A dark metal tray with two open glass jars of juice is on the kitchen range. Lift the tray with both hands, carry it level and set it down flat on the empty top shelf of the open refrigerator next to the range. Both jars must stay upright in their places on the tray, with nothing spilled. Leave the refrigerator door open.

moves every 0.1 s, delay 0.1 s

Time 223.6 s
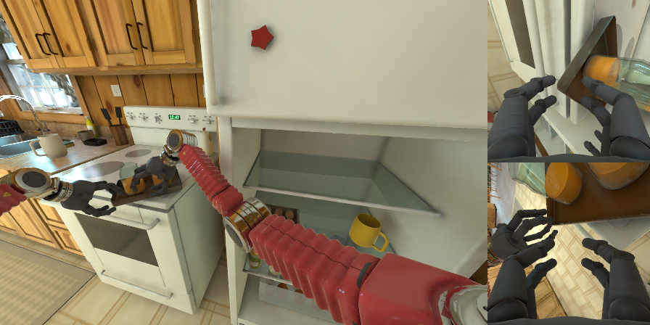C525 R414580373432573497568564536041t518471647i518529646m482529646r482471647e506571323 L379593373521572566522430568040t519528646i518472647m482472647r482528647e385552254

L500500501
L501502502
L502503503
L501504502
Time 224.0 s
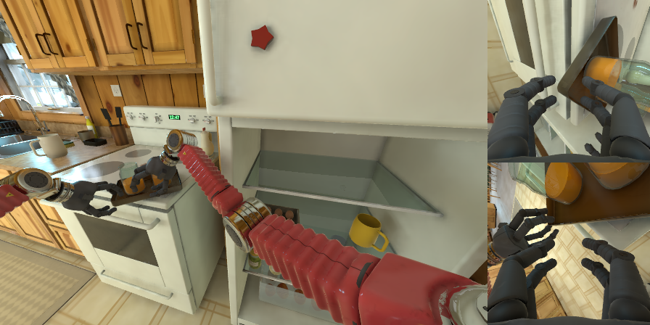C525 R414580373432573497568564536041t518471647i518529646m482529646r482471647e506571323 L379594374521572566522430569040t519528646i518472647m482472647r482528647e386552255

L500504502500499500500
L501502501
L501501500
hold
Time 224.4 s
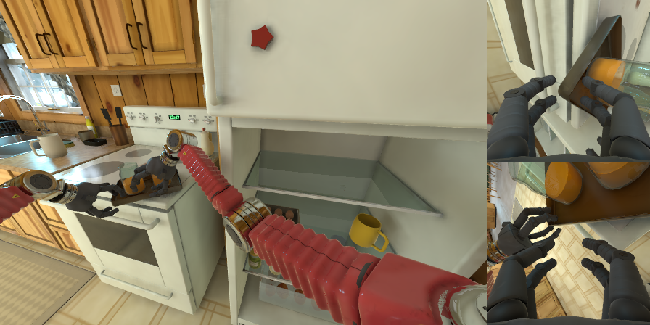C525 R414580373432573497568564536041t518471647i518529646m482529646r482471647e506571323 L379596375521572566521430569040t519528646i518472647m482472647r482528647e388553256

hold
hold
hold
hold
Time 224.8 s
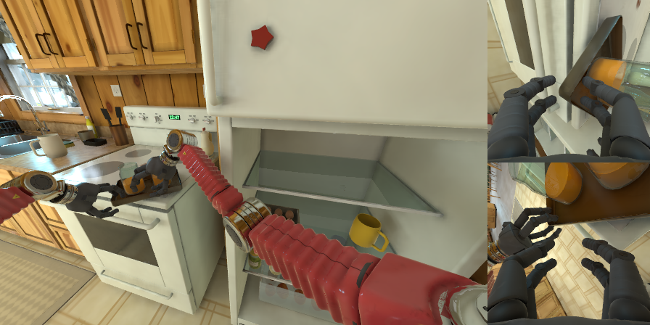C525 R414580373432573497568564536041t518471647i518529646m482529646r482471647e506571323 L379597375521572566521430569040t519528646i518472647m482472647r482528647e388553256

L501497499
hold
hold
hold
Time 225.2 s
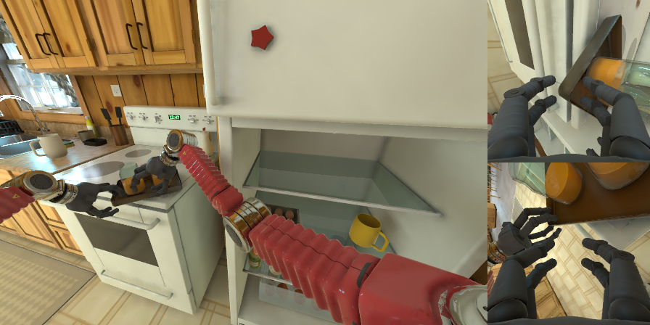C525 R414580373432573497568564536041t518471647i518529646m482529646r482471647e506571323 L379596375521572566521430569040t519528646i518472647m482472647r482528647e388553256

L501497498t500497500i500504500m500503500r500497500
Lt500496500i500506500m500505500r500495500
L501497498t500496500m500505500r500495500
L501497499t500496500i500506500m500505500r500495500
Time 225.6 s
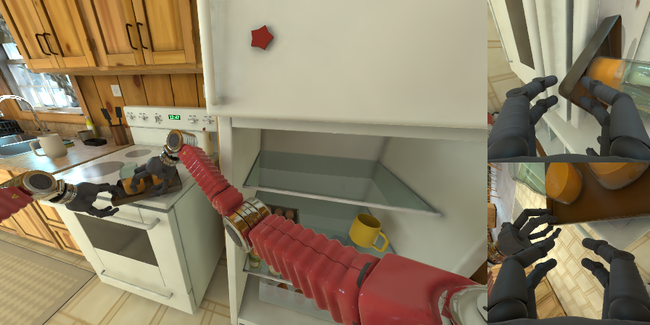C525 R414580373432573497568564536041t518471647i518529646m482529646r482471647e506571323 L379596375521572566521430569033t519524646i518476647m482475647r482525647e387553256

Lt500496500i500506500m500505500r500495500
Lt500496500i500506500m500505500r500495500
Lt500496500i500506500m500505500r500495500
Lt500496500i500506500m500505500r500495500
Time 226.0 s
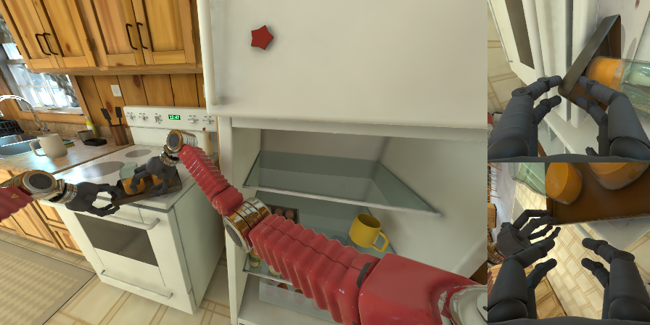C525 R414580373432573497568564536041t518471647i518529646m482529646r482471647e506571323 L379596374521572566521430569022t519520646i518482647m482481647r482520647e387553256

Lt500501500i500506500m500505500r500500499
Lt500501500i500507499m500505500r500501500
Li500508499m500501500
hold
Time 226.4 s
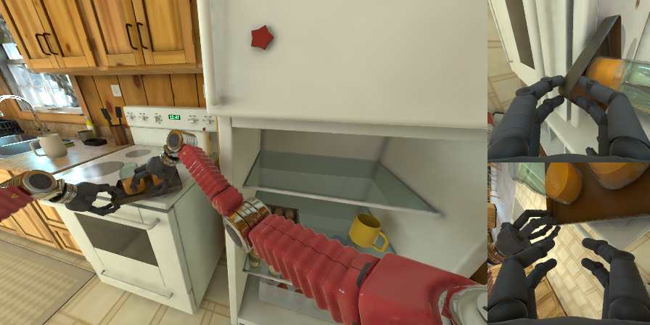C525 R414580373432573497568564536041t518471647i518529646m482529646r482471647e506571323 L379596374521572566521431569019t519520647i518486648m482485647r482520647e387553256

Li500508499
Li500509499
hold
Lt500487495i500522489m500519492r500480492
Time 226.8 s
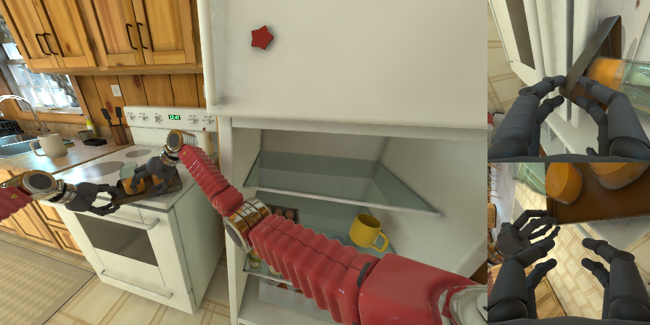C525 R414580373432573497568564536041t518471647i518529646m482529646r482471647e506571323 L379596374521572566521431569017t518521647i518488649m482485647r482520647e387553256

Lt500473487i500538475m500536479r500463480
Lt500464479i500548460m500546465r500454468
Lt501472485i500541469m500539473r500464478
Lt501477489i500536476m500533479r500471484
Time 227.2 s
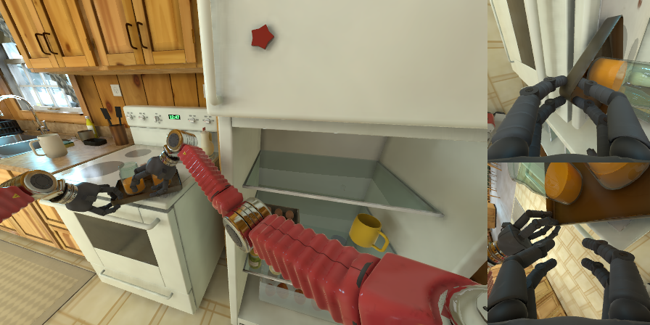C525 R414580373432573497568564536041t518471647i518529646m482529646r482471647e506571322 L379597374520573565521432570010t517516645i518490647m482489646r482514645e387553256

hold
Lt502478490
hold
hold
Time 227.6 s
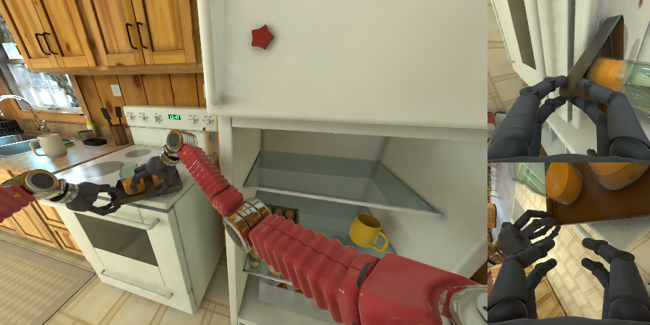C525 R414580373432573497568564536041t518471647i518529646m482529646r482471647e506571322 L379596374520573565521432570011t517517645i518490647m482488646r482514645e388552256

Lt501475488i500540472m500537475r500467481
L500495497t501470484i500545465m500542468r500462475
L499495495502501499500t501469482i500546462m500544465r500460473
L497495493
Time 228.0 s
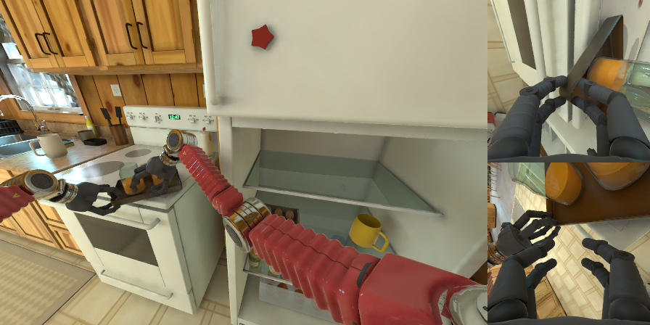C525 R414580373432573497568564536041t518471647i518529646m482529646r482471647e506571322 L379596374520573565522432570010t517516645i518490647m482488646r482514645e387552256

L495495492502502499500m500544466
L493495490t502470483
L492495488503502499500
L489495485503503499500
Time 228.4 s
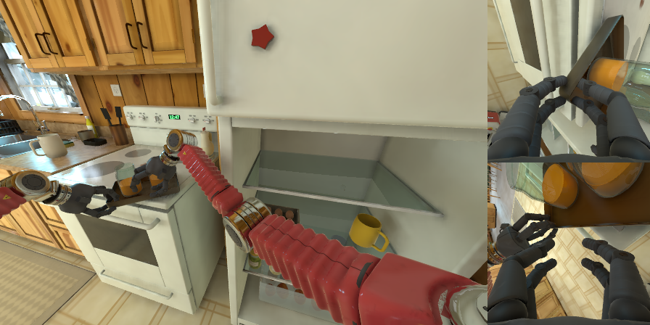C525 R414580373432573497568564536041t518471647i518529646m482529646r482471647e506571322 L376596371521574564523432570010t517516645i518490647m482488646r482513645e386553254

L487495484502503499500
L486495484502503498500
L485495483503504498500
L485495482503504499500i499547462m499544466r499461474
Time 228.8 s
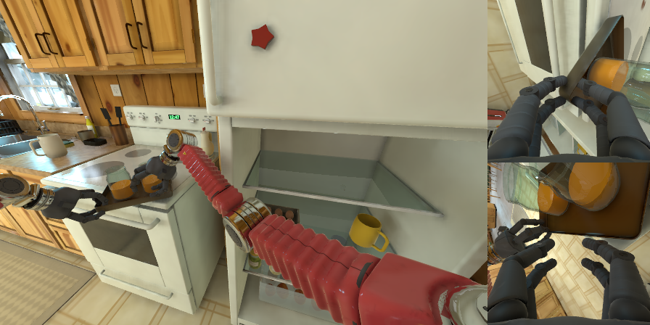C525 R414580373432573497568564536041t518471647i518529646m482529646r482471647e506571322 L370596365524574563526432569010t517516645i518490647m482488646r482513645e382553249

L484495482502503499500
L484495484503503498500
L484496484503504498500
L484495485
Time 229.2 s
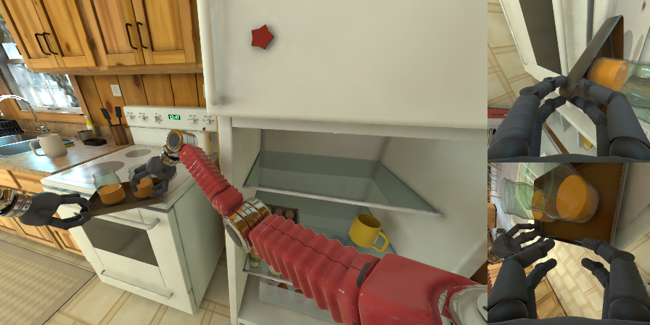C525 R414580373432573497568564536041t518471647i518529646m482529646r482471647e506571322 L363596358527573562530432567010t517516645i518490647m482488646r482513645e379554245

L483494486502503498500i499547461m499544465r499461474
L485494487502503499500i499547461m499544465r499462474
L487495488503503499500i499547461m499544465r499461474
L490496491503502498500i499547461m499544465r499461475
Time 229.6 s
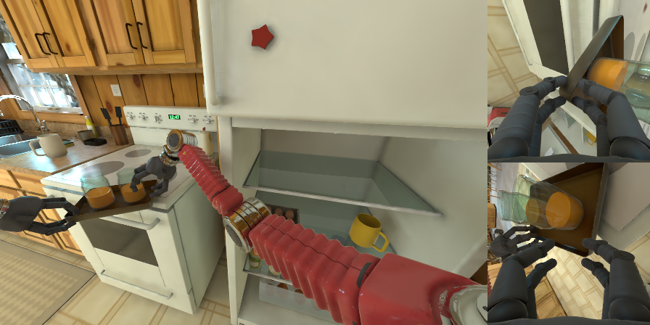C525 R414580373432573497568564536041t518471647i518529646m482529646r482471647e506571322 L356596353530574561533433566010t517516645i518490647m482489646r482513645e378553245

L492496492502502498500i499547461m499544465r499461475
L496495495i499547461m499544465r499462475
L499495497i499547461m499544465r499461475
Li499547461m499544465r498462475
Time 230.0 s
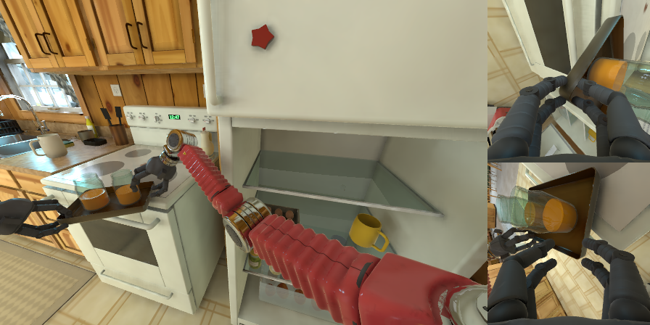C525 R414580373432573497568564536041t518471647i518529646m482529646r482471647e506571322 L353596351531574560535432565010t517516645i518490647m482489646r482513645e379552246

Li499547461m499544465r498462475
Li499547461m499544465r498462475
R499501501t500504500i500497500m500497500r500504500 Li499547461m499544465r498462475
R496508505t500505500i500496500m500496500r500505500 Li499547461m498544464r498462475
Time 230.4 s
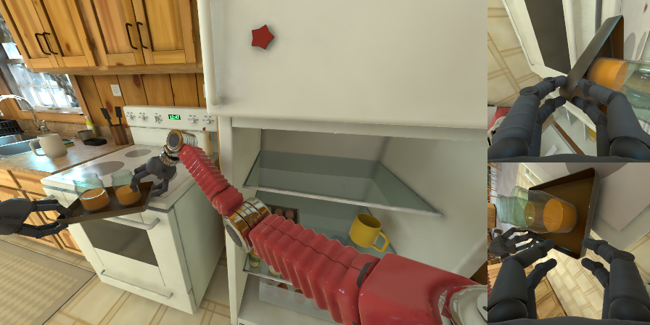C525 R414580373432573497568564536041t518471647i518529646m482529646r482471647e506571322 L353596351531574560535432565010t517516645i518490647m482489646r482513645e379552246

R494514508500501500500t500505500i500496500m500496500r500505500 Li498547461m498544464r498462475
R494518509t500505500i500496500m500496500r500505500e494496497 Li498547461m498544464r498462475
R495519508t500505500i500496500m500496500r500505500 Li498547461m498544464r498462475
R496517506501501500500t500505500i500496500m500496500r500505500 Li498547461m498544464r498462475
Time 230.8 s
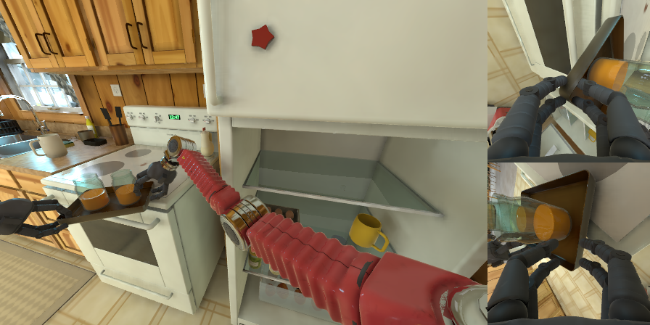C525 R411587377432574497568564535030t518478647i518524646m482524646r482478647e505570322 L353596351531574560535432565010t517516645i518490647m482489646r482513645e379552246

R498514503t500505500i500496500m500496500r500505500 Li498547461m498544464r498462475
R500511501t500505500i500496500m500496500r500505500 Li498547460m498544464r498462475
R500507499t500505500i500496500m500496500r500505500 Li498547460m498544464r498462475
R501505499t500505500i500496500m500496500r500505500 Li498547460m498544464r498462475
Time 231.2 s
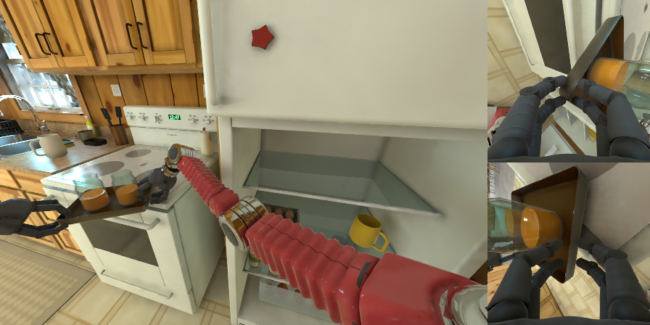C525 R410594379432574499569564535019t518485647i518519646m482519646r482483647e504570322 L353596351531574560535432565010t517516645i518490647m482489646r482513645e379552246

R501503498t500505500i500496500m500496500r500505500 Li498547460m498544464r498462475
R501501499t500505500i500496500m500496500r500505500 Li498547461m498544464r498462476
R501500499t500505500i500496501m500496501r500505500 Li498547461m498544464r498462476
R501499499500500500500t500503500i500496501m500501501r500505500 Lt502470484i498547461m498544464r498462476
